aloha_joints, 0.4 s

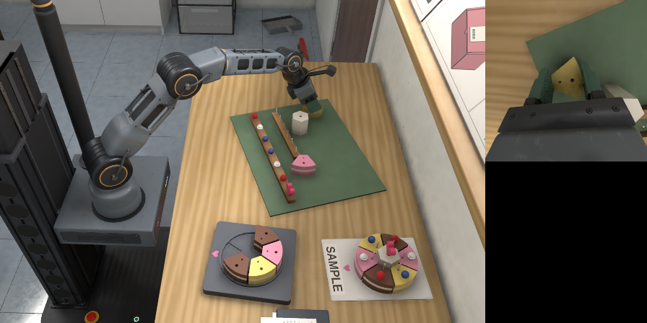R joints -31 42 64 -15 46 -151, 643 306 54, 50 8 -86, 16 -99 0, 47. Torso joints 283. Base. Camera 467 -886 1002, -3 70 -72, 100 4 0
[-0.536, 0.731, 1.122, -0.258, 0.809, -2.629, 0.50, 0.283, 0.000, 0.000, 0.000]

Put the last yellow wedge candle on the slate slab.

[-0.536, 0.720, 1.087, -0.247, 0.855, -2.645, 0.44, 0.283, 0.000, 0.000, 0.000]
